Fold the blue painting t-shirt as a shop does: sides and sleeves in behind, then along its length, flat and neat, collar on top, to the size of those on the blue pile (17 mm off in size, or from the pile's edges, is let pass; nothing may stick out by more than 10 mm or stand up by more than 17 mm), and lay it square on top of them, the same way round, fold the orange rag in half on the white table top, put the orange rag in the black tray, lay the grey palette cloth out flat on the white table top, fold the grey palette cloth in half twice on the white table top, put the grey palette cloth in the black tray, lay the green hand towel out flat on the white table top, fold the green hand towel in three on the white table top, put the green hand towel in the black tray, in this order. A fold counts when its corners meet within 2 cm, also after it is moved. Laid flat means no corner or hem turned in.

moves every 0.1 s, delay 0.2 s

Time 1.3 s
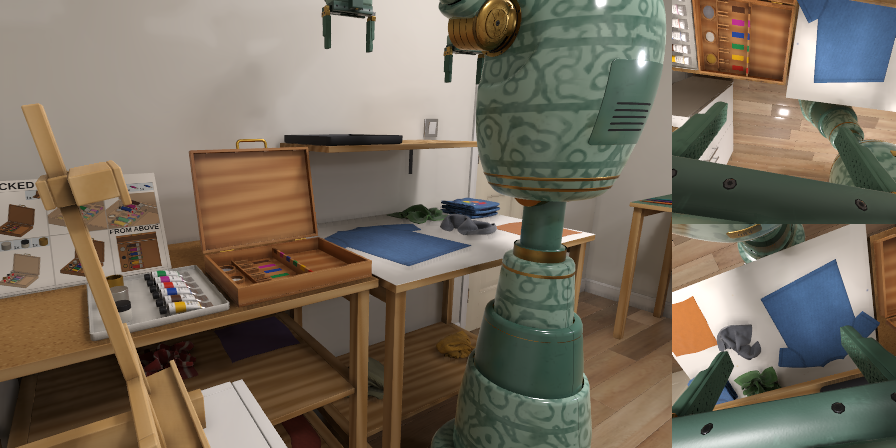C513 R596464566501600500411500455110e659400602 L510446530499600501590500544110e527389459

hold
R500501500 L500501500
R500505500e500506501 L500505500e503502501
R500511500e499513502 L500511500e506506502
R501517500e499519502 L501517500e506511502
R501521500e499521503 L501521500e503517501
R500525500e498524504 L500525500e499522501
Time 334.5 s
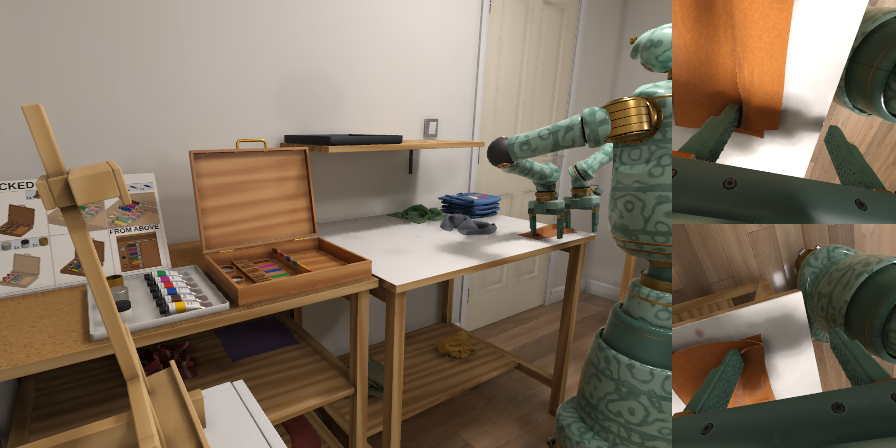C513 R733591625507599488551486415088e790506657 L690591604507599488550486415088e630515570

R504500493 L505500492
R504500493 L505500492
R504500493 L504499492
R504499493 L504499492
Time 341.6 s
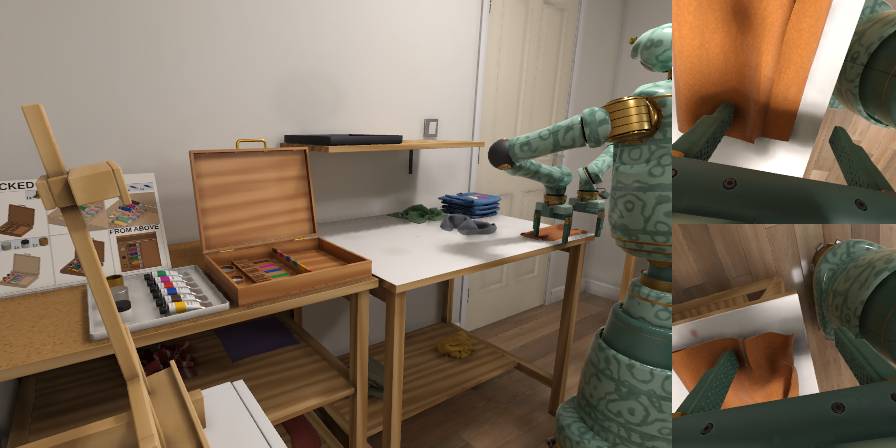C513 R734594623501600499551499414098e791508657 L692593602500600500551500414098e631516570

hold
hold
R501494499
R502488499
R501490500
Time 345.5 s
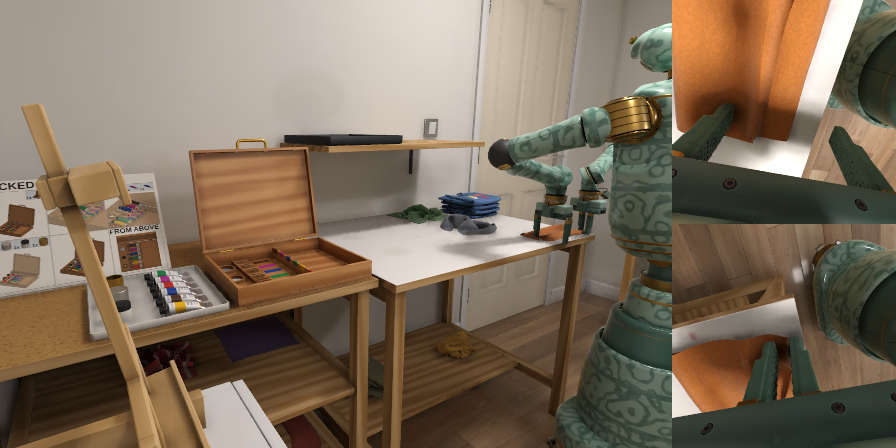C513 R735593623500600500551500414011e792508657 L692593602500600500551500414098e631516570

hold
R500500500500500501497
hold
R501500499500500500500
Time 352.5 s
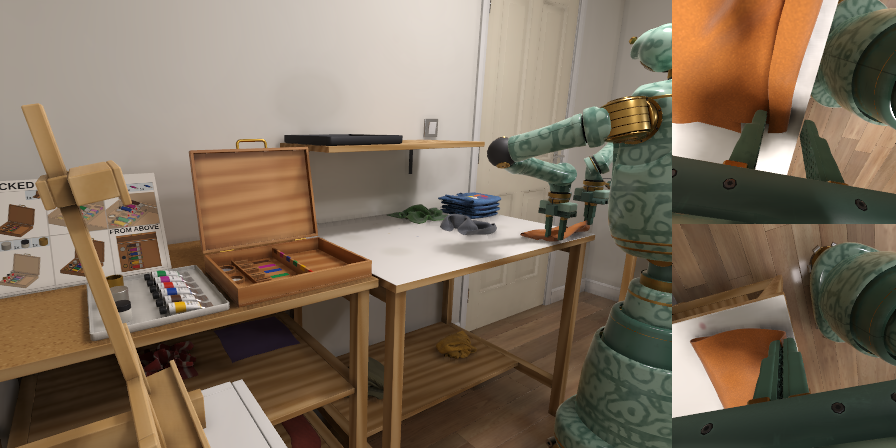C513 R737584621500600500551500414002e793501658 L693590598500600500551500414036e630514570

hold
hold
L501498499
L501496498
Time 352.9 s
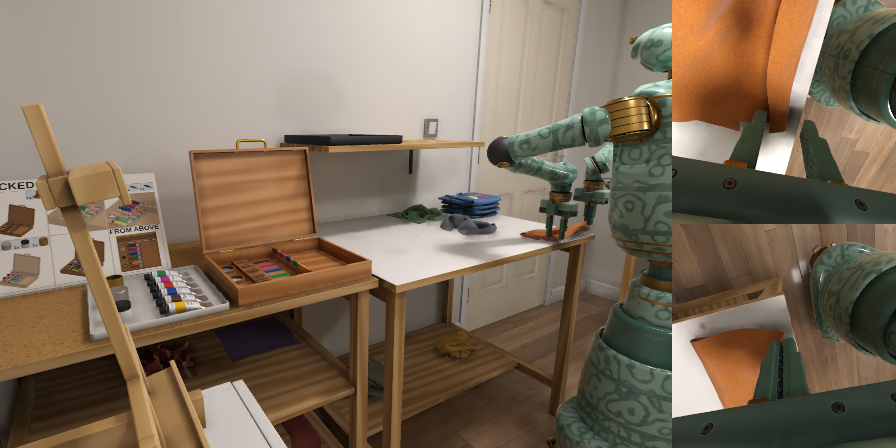C513 R737584621500600500551500414002e793501658 L694590598500600500551500414036e630514570

L501495497
L502495496
L502495496
L502496497
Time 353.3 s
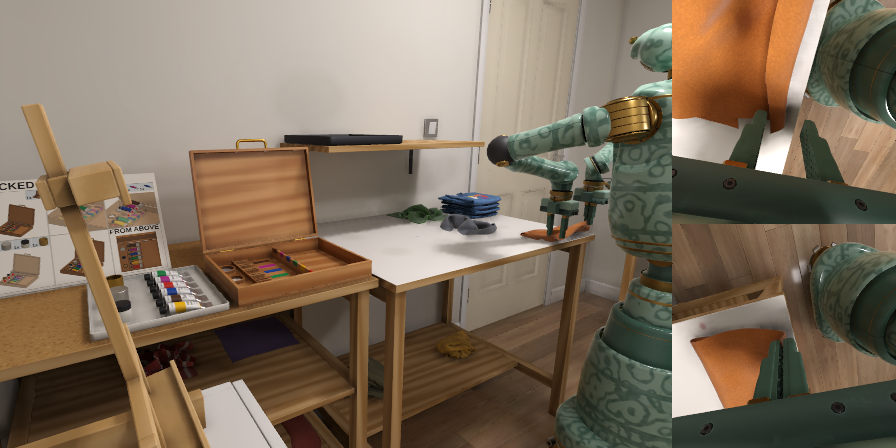C513 R737584621500600500551500414002e793501658 L694588597500600500551500414036e630513570

L502496496
L502496496
L502497496
L502499496
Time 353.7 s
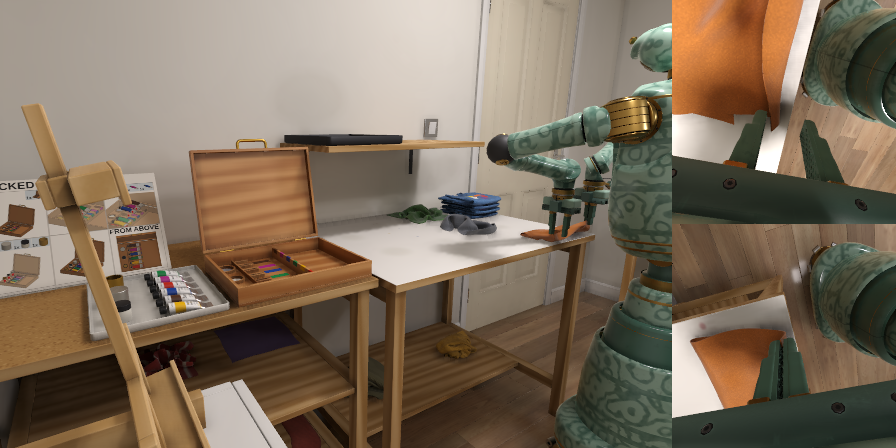C513 R737584621500600500551500414002e793501658 L695587596500600500551500414036e630512571

L502499495
L502499495
hold
hold
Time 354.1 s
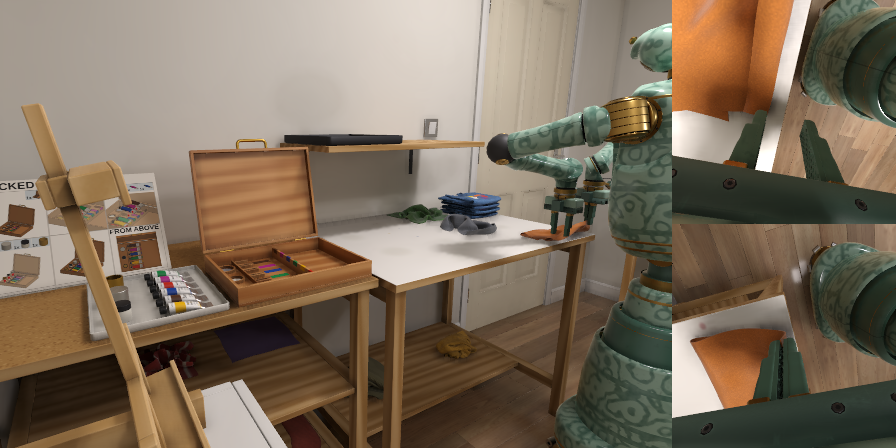C513 R737584621500600500551500414002e793501658 L696586594500600500551500414036e630512571

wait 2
L497503507
L493506514
L492507517
L492506516
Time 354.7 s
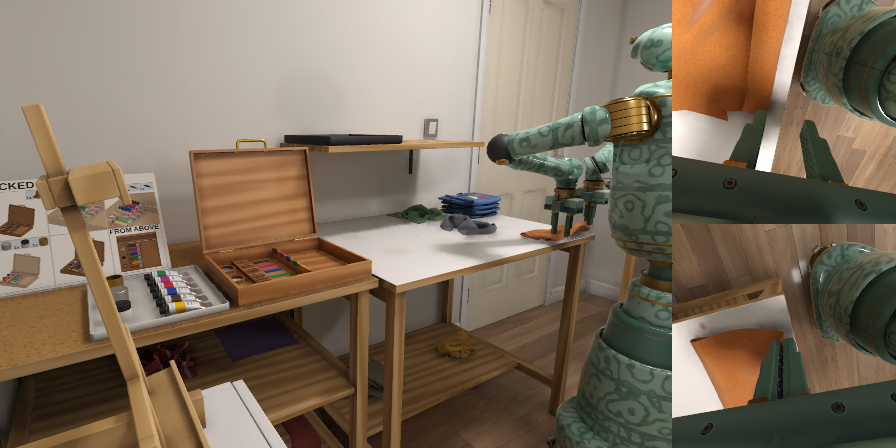C513 R737584621500600500551500414002e793501658 L695587595500600500551500414036e630512571

L496506509
L499506503
L500506500
L500506499
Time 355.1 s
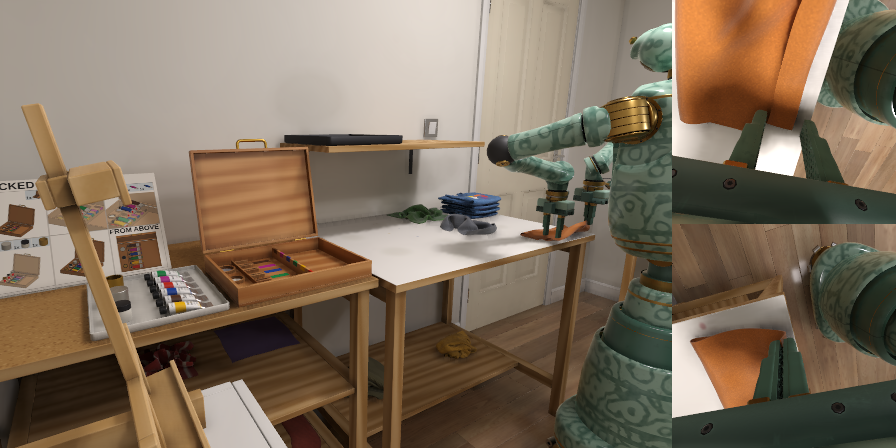C513 R737584621500600500551500414002e793501658 L692590601500600500551500414036e630513570

L500506499
L500505500
L500503500
hold
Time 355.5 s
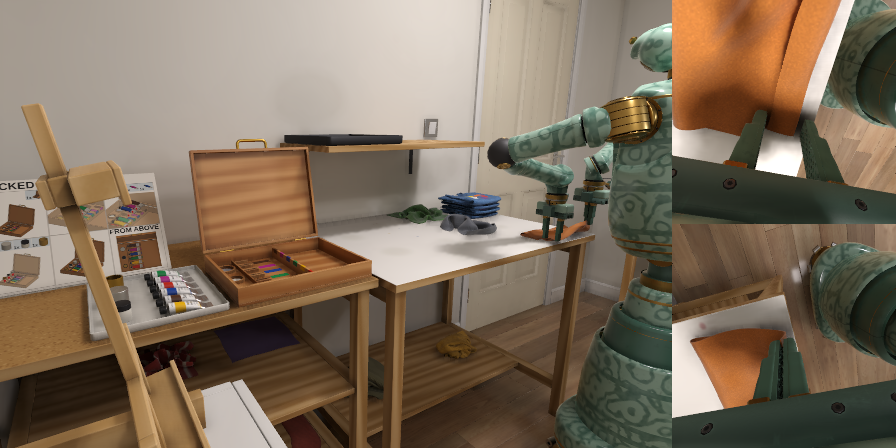C513 R737584621500600500551500414002e793501658 L692593601500600500551500414036e631515570

hold
L501500498500500500497
L501500497
L502500496500500500497
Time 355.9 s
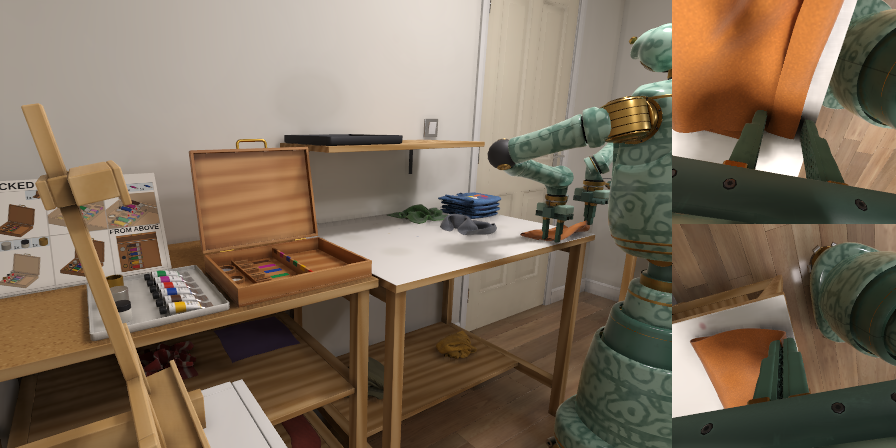C513 R737584621500600500551500414002e793501658 L692593601500600500551500414036e631516570

L502500496
L502499496500500500497
L502499496
L502500497500500500497
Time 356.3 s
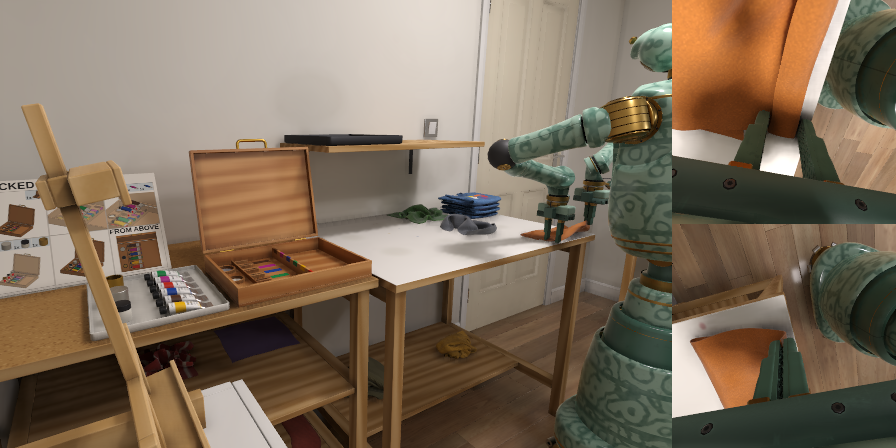C513 R737584621500600500551500414002e793501658 L693593600500600500551500414028e631516570

L502500497
L501500498500500500497
hold
L500500499500500500497
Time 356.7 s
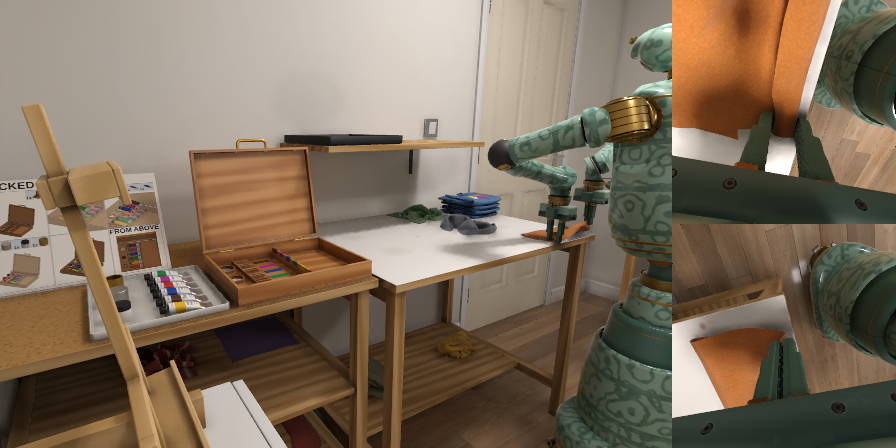C513 R737584621500600500551500414002e793501658 L694593598500600500551500414022e631516570

hold
L500500499500500500497
L500499500500500500491
L500499500500500500492
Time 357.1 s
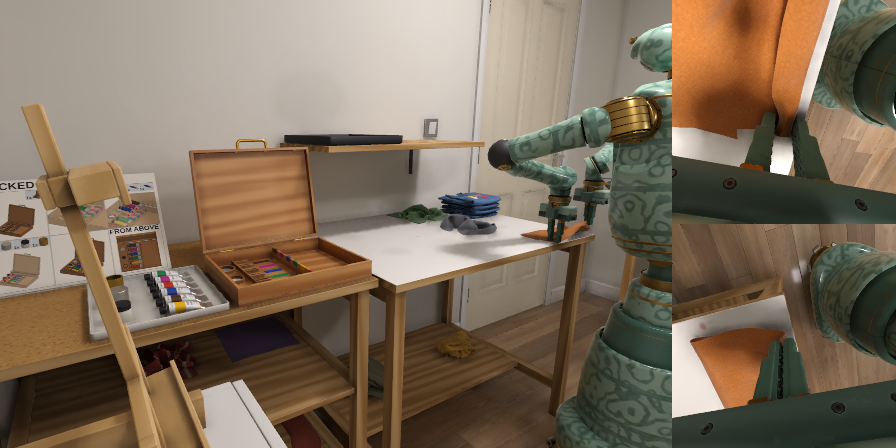C513 R737584621500600500551500414002e793501658 L694593598500600500551500414016e631516570

L500500500500500500495
hold
hold
hold
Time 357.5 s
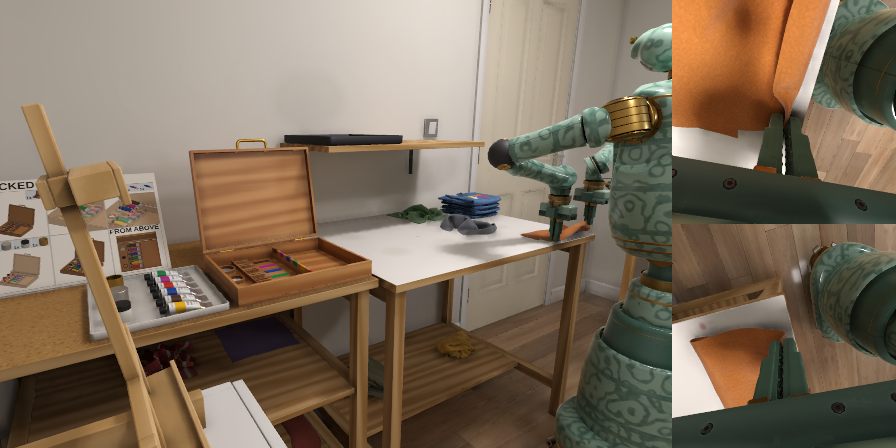C513 R737584621500600500551500414002e793501658 L694593598500600500551500414005e631516570

hold
R499495502 L497495502500500500490
R498491505 L494487505
R497489506 L493484506
R496489505 L493483507
R497489505 L493483507
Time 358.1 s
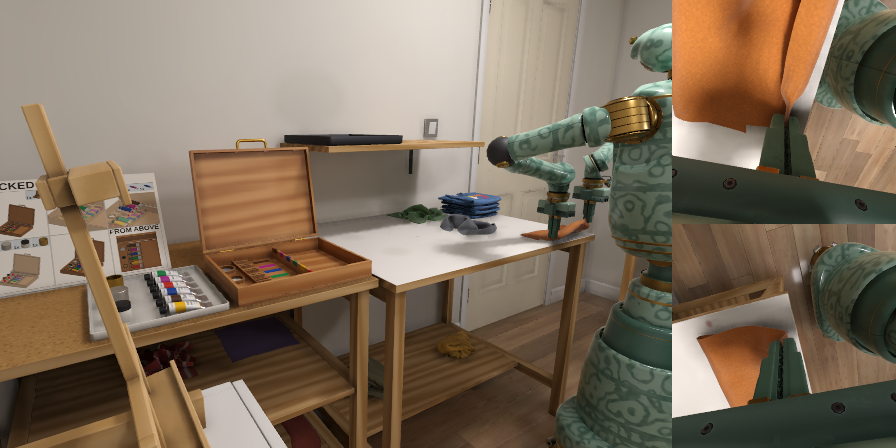C513 R736582623500600500551500414002e793500658 L692589600500600501551500414003e630514570

R497490506 L493482507e496490499
R495489510 L492484509
R493488513 L491487512
R492488514 L491488513
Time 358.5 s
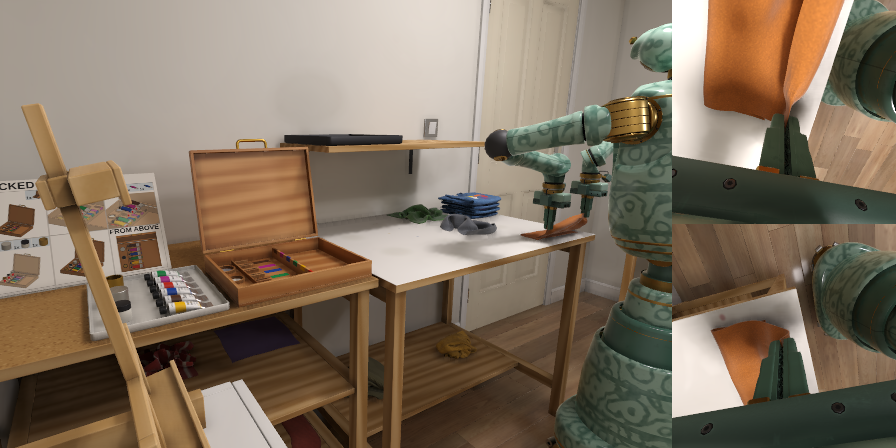C513 R734577625500600500551500414002e793497658 L689582603500600500551500414003e628509569

R492488514 L491487513
R493488514 L491487513
R493488515 L491488513
R492488515 L491488513
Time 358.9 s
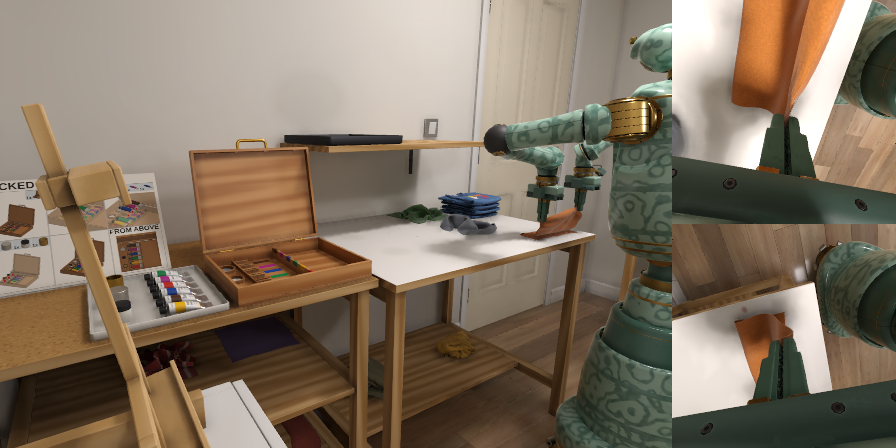C513 R731572631500600500551500414002e793493658 L685577609500600500551500414003e627505569

R492489514501500501500 L491488514500499501500
R492492516502500501500 L491492515501499502500
R492495518502500501500 L491496516502500502500
R491497519503500502500 L491497517503501502500
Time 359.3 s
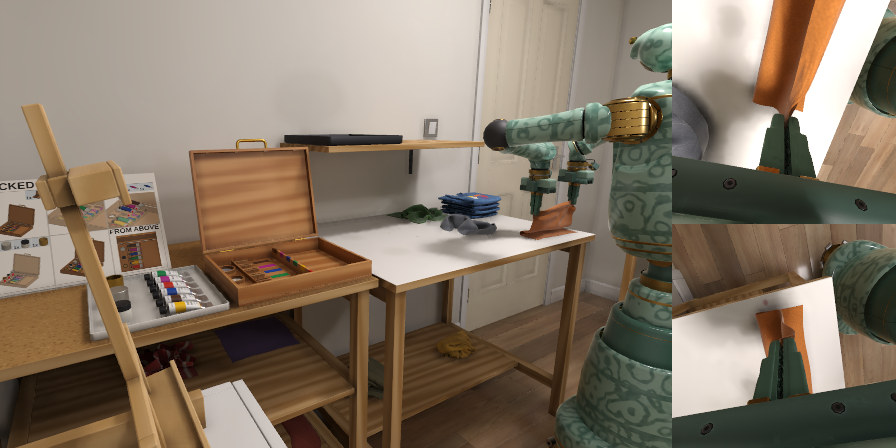C513 R727568638500600501551501414002e793490658 L681572615500600500551500414003e626501570

R491497519503500502500 L491497517503500502500
R491497519503500502500 L492497517503500502500
R492498518503500502500 L492498516503500502500
R492502516504500502500 L492503515503500502500
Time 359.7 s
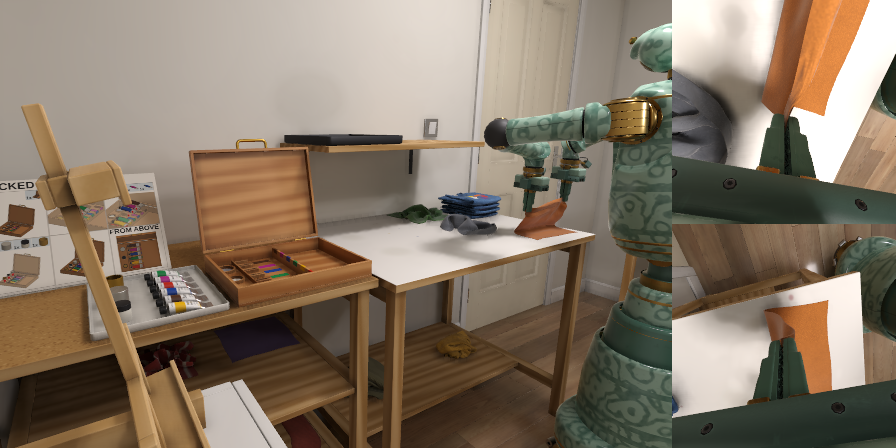C513 R723566646497600504551505414002e793489658 L677571622497600504551505414003e627500571

R493506515504500502500 L493507513504500502500
R494508513504500502500 L494509511505500502500
R494509513505500503500 L494509511505500503500
R494509513505500503500 L494509512504500503500
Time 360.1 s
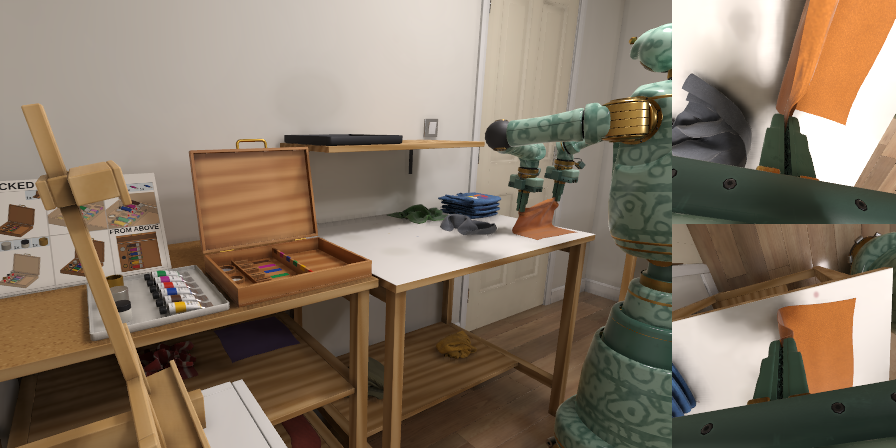C513 R720568653495599509551510415002e792491658 L674572628495599509551510414003e629501572

R494508513504500502500 L494509511504500503500
R497505508503500501500 L496506507
hold
L500499499
